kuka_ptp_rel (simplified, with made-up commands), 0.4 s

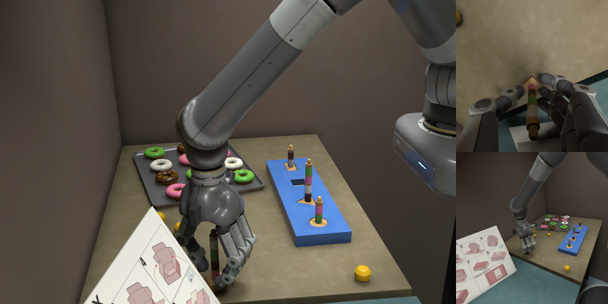R joints -37 42 -24 99 -142 -52 45, 592 187 49, -2 1 -100, -87 50 2, 29, tips 0 -27 176, 30 25 178, 0 26 178, -30 25 178. Torso joints 734. Camera 621 985 629, -7 -91 -40, -100 9 -3

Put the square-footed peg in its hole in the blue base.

GRIP(4.9)
SET_thumb({thumb_x 0.0, thumb_y 12.2, thumb_z 0.0})
SET_index({index_x 0.0, index_y -11.8, index_z 0.0})
SET_middle({middle_x 0.0, middle_y -12.7, middle_z 0.7})
SET_ring({ring_x 0.0, ring_y -11.8, ring_z 0.0})
